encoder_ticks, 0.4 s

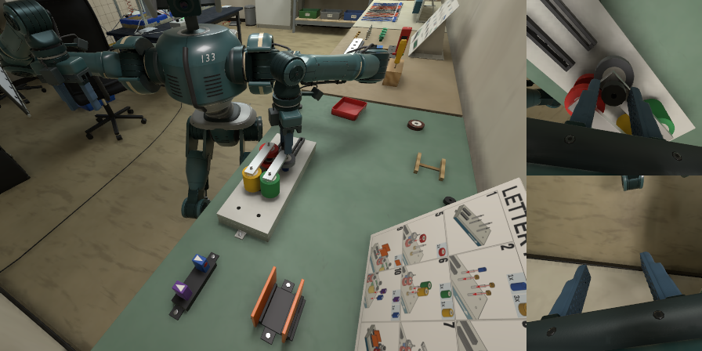R joints 117 68 -77 127 -57 112 -114, 289 -265 242, 0 1 -100, -1 100 1, 62. L joints 105 80 -87 133 -76 101 161, 306 301 134, 0 0 -100, 96 28 0, 35. Torso joints 285. Base. Camera 844 310 542, -71 -10 -70, -10 99 -5
3382,2825,1167,3493,1402,3326,753,62,3242,2954,1058,3565,1186,3198,3883,35,285,0,0,2048

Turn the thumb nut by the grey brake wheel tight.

3382,2825,1167,3493,1402,3326,753,62,3242,2954,1058,3565,1186,3198,3877,22,285,0,0,2048
